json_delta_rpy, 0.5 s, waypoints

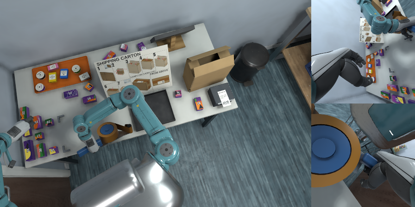R 369 -4 934, 18 14 -97, -95 29 -14, 0, tips 1 31 121, 16 36 72, 5 37 66. L 559 132 1209, 37 6 -93, -16 99 0, 48, tips 15 -16 124, 22 -78 126, 5 -79 125. Base. Camera 14 -148 2226, 22 -20 -96, -69 -72 -1

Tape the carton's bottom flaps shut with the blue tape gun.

{"right": {"position": {"x": -0.2, "y": -0.1, "z": 1.5}, "rotation": {"roll": -0.7, "pitch": 0.0, "yaw": 0.0}, "thumb": {"thumb_x": 0.0, "thumb_y": 2.3, "thumb_z": -0.3}, "index": {"index_x": -0.4, "index_y": -0.5, "index_z": -0.6}, "middle": {"middle_x": 0.1, "middle_y": 2.2, "middle_z": -7.8}}, "left": {"position": {"x": 0.3, "y": 0.1, "z": 0.1}, "thumb": {"thumb_x": 0.0, "thumb_y": 0.3, "thumb_z": 0.0}, "index": {"index_x": 0.3, "index_y": 0.1, "index_z": 0.0}}, "base": {"forward": -12.3, "left": -31.3, "turn_left": -0.8}}
